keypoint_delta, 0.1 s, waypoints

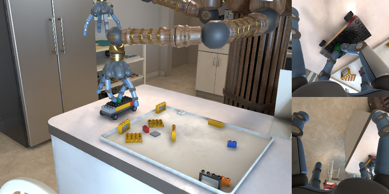R -256 207 1683, 0 100 0, 37 0 -93, 195, tips 0 -110 179, 109 0 179, 0 109 179, -109 0 179. L -130 445 1191, -1 100 -2, 63 2 78, 8, tips 0 13 178, 128 0 171, 0 -15 178, -116 0 176. Base. Camera 1439, 0 35 94, 100 -1 0

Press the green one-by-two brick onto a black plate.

R500500500500499500500500500r500500500 L500499500496500494506501507t500472480i495500503m500541468r500500500 B499500500
